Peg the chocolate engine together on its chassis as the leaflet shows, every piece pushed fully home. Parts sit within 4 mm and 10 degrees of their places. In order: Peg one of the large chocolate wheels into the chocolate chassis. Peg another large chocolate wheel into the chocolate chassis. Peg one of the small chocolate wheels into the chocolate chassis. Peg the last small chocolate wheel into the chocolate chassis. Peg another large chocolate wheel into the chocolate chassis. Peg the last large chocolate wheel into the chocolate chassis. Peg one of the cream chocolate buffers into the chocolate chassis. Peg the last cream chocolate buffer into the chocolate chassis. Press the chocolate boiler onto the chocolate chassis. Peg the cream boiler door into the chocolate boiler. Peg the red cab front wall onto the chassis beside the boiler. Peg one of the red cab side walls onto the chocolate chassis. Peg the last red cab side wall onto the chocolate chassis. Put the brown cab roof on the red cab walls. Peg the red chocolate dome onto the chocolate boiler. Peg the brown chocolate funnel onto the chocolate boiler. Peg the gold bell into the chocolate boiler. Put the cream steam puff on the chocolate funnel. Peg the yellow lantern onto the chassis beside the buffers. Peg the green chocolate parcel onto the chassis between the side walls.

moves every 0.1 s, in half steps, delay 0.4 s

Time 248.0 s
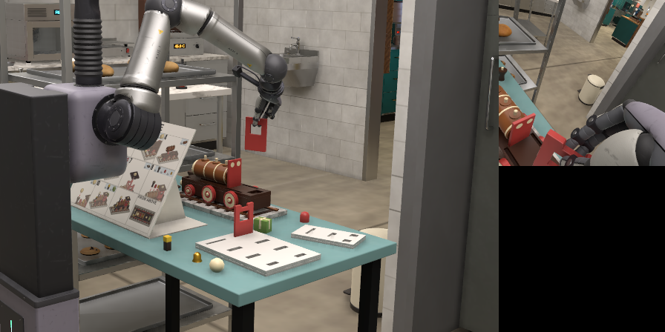C513 R506583754466591525555498583002t513531605i520546605m505546605r491535548e449511699

R495620577e611546504
R493620534e624546478
R489604506e637550449
R486582493e658568414
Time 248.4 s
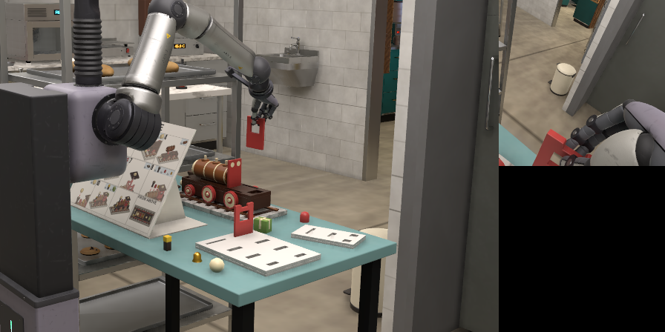C513 R505590776471591531570498571002t513531605i520546605m505546605r491535548e454514703

R485562487e650582404
R489546486e618580418
R494528489e569556449
Re532528477
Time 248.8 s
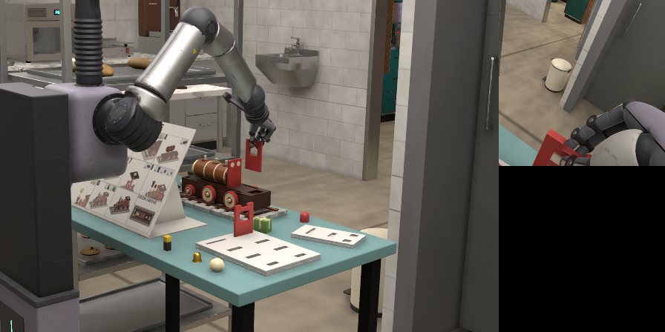C513 R504609780472590532572498569002t513531605i520546605m505546605r491535548e475522697

hold
hold
R498498500
hold
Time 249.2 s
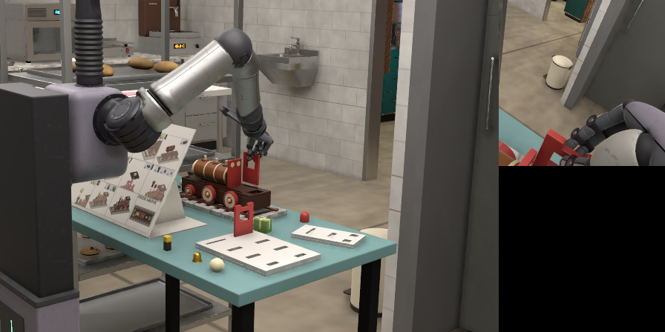C513 R503614778472591532572498569002t513531605i520546605m505546605r491535548e489532687

hold
R496500501500500498500
R496504499499498496500
R496504499499498496500
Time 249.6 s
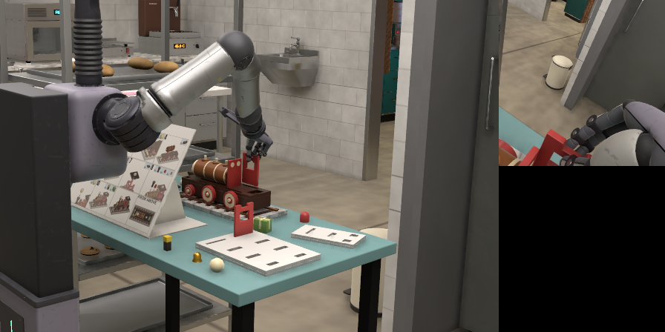C513 R503614778472591532573498569002t513531605i520546605m505546605r491535548e490532687

R496504499499498496500
hold
hold
hold
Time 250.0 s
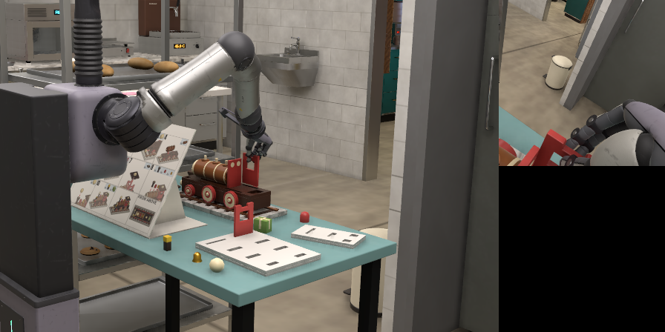C513 R503614778473591532572497569002t513531605i520546605m505546605r491535548e491533686

hold
hold
hold
R498500498
R498504498500498500500
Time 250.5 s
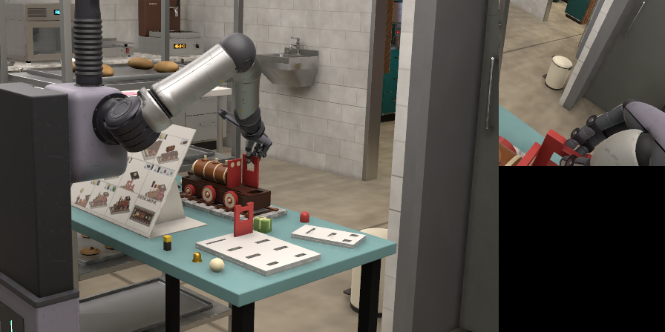C513 R503615778474591531572497570002t513531605i520546605m505546605r491535548e491533686

R498506498
R498508500
R498506500
hold
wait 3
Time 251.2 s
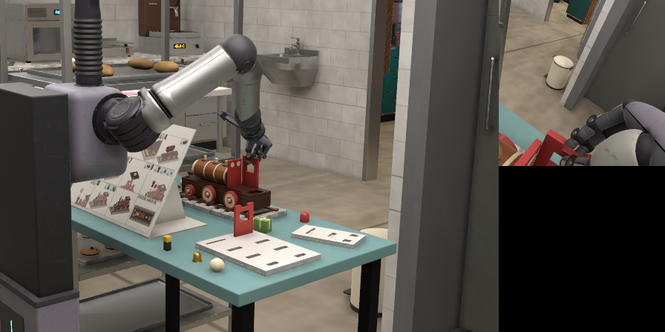C513 R503616777474591531571497570002t513531605i520546605m505546605r491535548e492535686

hold
R498504500
R498510500
R498510500
Rt501509497i499495498m500496498r500501499
Rt500503499i500498499m500499499r500500499
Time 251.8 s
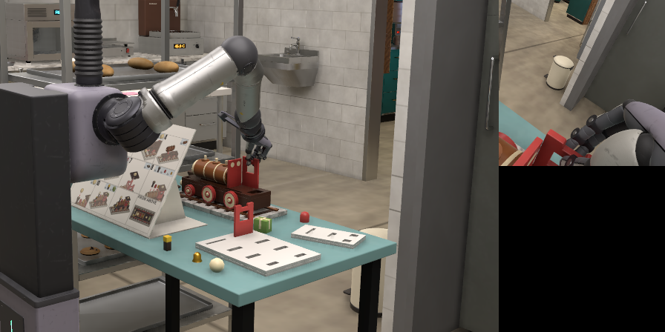C513 R503617777474591531571497570002t513531605i520546605m505546605r491535548e492535686

Rt500499500i500501500m500501500r500499500
R496500501t500498500i500502500m500502500r500499501
Rt500497500i500503500m500503500r500500501
Rt500496500i500504500m500504500
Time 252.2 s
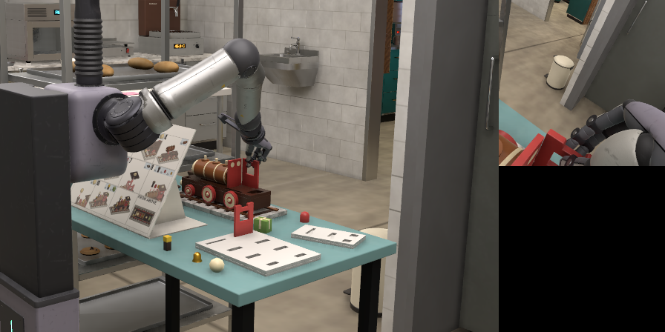C513 R503618777474591531571497570003t513531605i520547605m506547605r491536547e493536686

R498498500t500495500i500506500m500506500r500499503
Rm500504500r500499505
Rt500498500
Rr500500504
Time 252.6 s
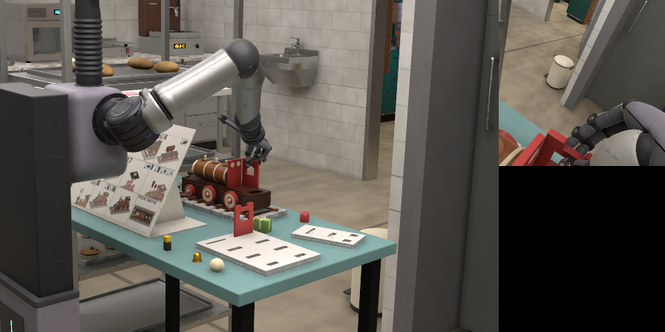C513 R503618777474591531571497570009t513528605i520550605m506550605r491535548e493537686

Rr500500503
hold
hold
hold
